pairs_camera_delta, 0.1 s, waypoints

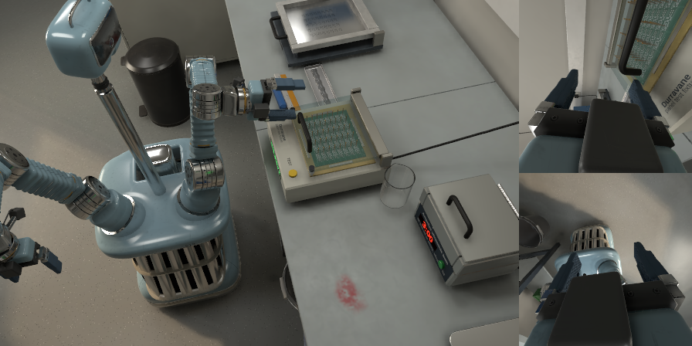R -543 239 1005, 10 57 82, -98 20 -2, 94. L 90 -185 1049, 97 -6 23, -15 60 78, 91. Camera 1830, -10 -57 -81

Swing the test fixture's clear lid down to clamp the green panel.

R: position x=+0 y=+0 z=+0 | L: position x=-9 y=-8 z=-13 rotation rx=-0.3 ry=+0.1 rz=+0.0 grip=+3
